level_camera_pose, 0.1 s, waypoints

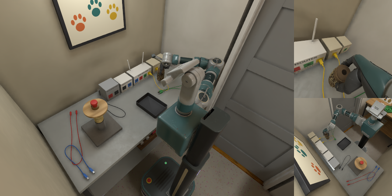R 137 830 1099, -17 98 4, 27 1 96, 55, tips 16 13 125, 22 88 129, 6 79 126, -10 43 56, -22 41 51. Base. Camera 961, 2 73 69, 100 -2 0
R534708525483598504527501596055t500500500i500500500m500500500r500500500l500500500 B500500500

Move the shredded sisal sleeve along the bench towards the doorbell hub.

R544708536482598504528501596040t499514498i501505498m500487497l501499501
